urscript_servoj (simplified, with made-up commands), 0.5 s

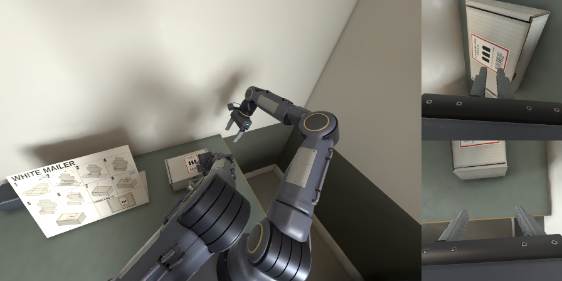R joints 42 53 47 62 -31 79 -92, 567 -334 197, 0 42 -91, 100 1 0, 80. L joints -77 75 -37 87 -28 36 -4, 475 -129 142, 63 25 -74, -76 -1 -65, 16. Torso joints 575. Base. Camera 45 -31 788, 64 -23 -73, -34 -94 0
right: servoj([0.7292, 0.9167, 0.8163, 1.0763, -0.5482, 1.3806, -1.6123])
right: rq_move(70)
left: servoj([-1.3386, 1.3083, -0.6401, 1.5182, -0.4960, 0.6265, -0.0724])
left: rq_move(217)
set_torso([0.575])
set_base([0.000, 0.000, 0.0000])

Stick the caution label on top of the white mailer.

left: servoj([-0.7794, 1.1602, -0.2246, 1.2135, -0.3140, 0.9015, -0.6821])
left: rq_move(125)
